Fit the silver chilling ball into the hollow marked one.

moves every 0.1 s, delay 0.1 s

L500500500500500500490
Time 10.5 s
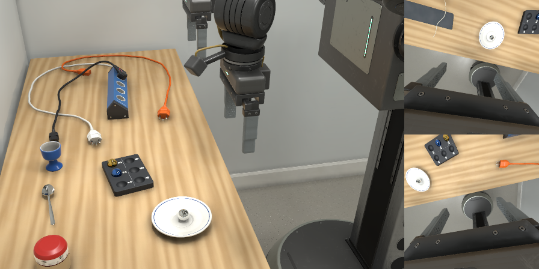C531 R498601521500600500479500598110e539514574 L517605430500600500479500598110e576532412

L495509503500500501500e498501501
L488525508499500503478e493505501
L482539513499500505500e487514500
L477546515499500507480e482522498
L476549515499500507500e479527499
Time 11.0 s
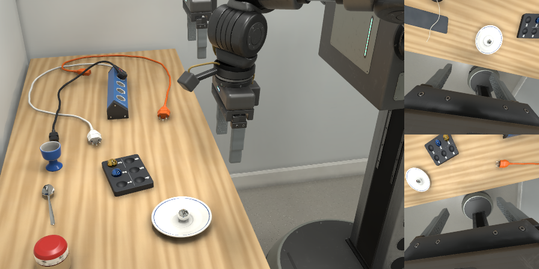C531 R498601521500600500479500598110e539514574 L512616434495600499479500598081e573535413

L475551516499500508487e478528501
L475551516499500508500e477535501
L475549516499500508488e476539502
L476549516499500507500
L476548515499500507495
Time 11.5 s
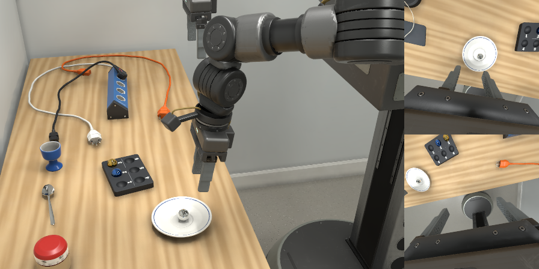C531 R498601521500600500479500598110e539514574 L500640441484599497479500598050e561551413

L480541513499500507500
L485529510499500505500e489528503
L491517507499500504500e494522500
L496509503e497511500
L499504501
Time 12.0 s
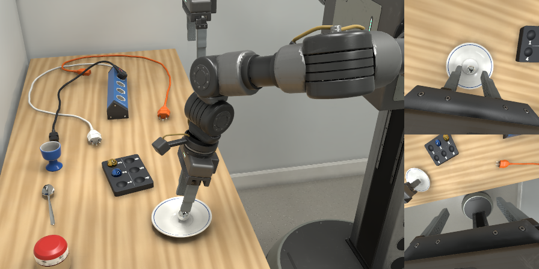C531 R497601521500600500479500598110e539514574 L491658447475597494479500598045e552566416

L499501501
hold
hold
L500501500500500500497
L499508499
L498516499
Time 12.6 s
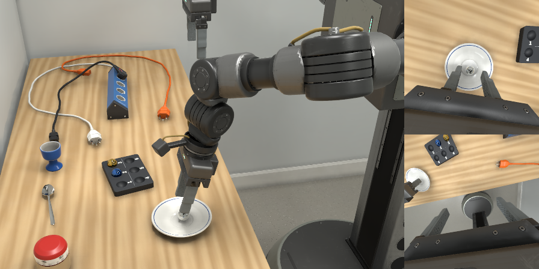C531 R497601521500600500479500598110e539514574 L491659447475597494479500598045e552567417

L497518499
L497514499
L498510500501501500500
L499506500
hold
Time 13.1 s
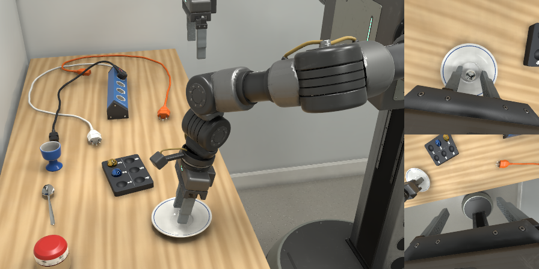C531 R497601521500600500479500598110e539514574 L489666446475597495480500598042e551572417

hold
L500500500500500500460
L500500500500500500460
L501500500500500500461
hold
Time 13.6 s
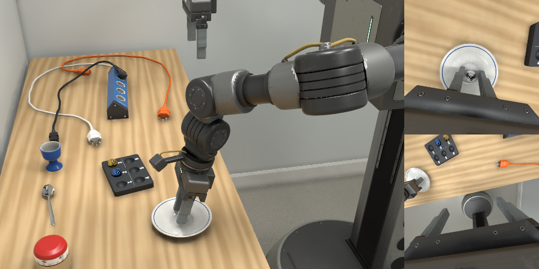C531 R497601521500600500479500598110e539514574 L489667446475597496480499598025e551573417

hold
hold
L497485503
L492471507
L481466516
